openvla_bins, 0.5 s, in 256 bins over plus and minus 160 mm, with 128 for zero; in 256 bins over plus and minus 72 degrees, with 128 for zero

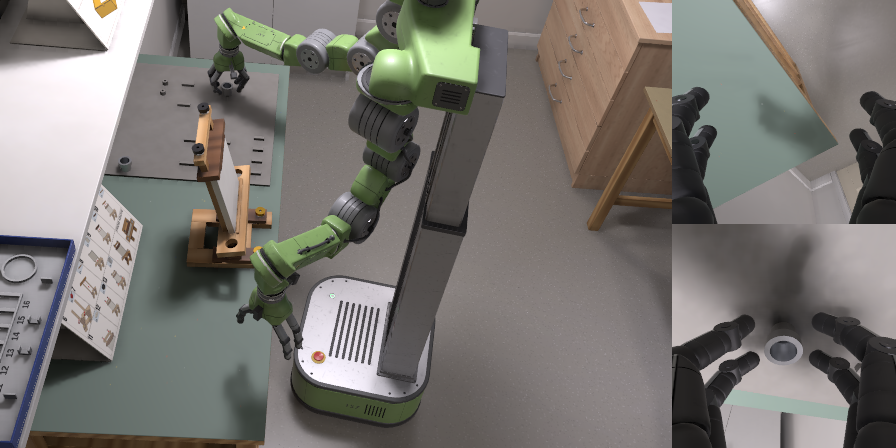R -344 -441 2352, -14 56 82, -95 16 -27, 46, tips 18 -31 147, 18 31 147, -18 31 147, -18 -31 146. L -151 243 1665, -10 65 75, 78 52 -35, 124, tips 19 71 146, 18 -70 147, -18 -70 147, -18 70 147. Base. Camera 1579, 10 -65 -76

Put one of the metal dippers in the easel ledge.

128 133 133 128 128 128 87 128 130 128 128 126 128 128 126 128 128 129 128 128 128 128 128 128 128 252 128 128 128 128 128 128 128 128 128 128 128 128 128 128 128
